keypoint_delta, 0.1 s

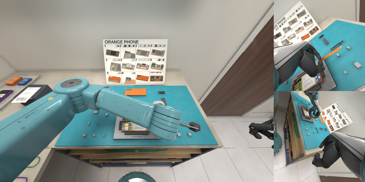R 400 326 90, 0 100 0, -65 0 76, 13, tips 17 27 106, 17 67 108, 6 44 74. L 102 400 212, 13 99 1, 2 1 -100, 0, tips 17 -35 106, 19 -54 109, 7 -44 67. Base. Head 0 46. Camera 466, 0 72 70, 100 0 0

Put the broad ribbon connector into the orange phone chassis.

R500500500498500503504500496t500500500i500500500m500500499 L443501487504498494503499503t500496498i501504498m500500500
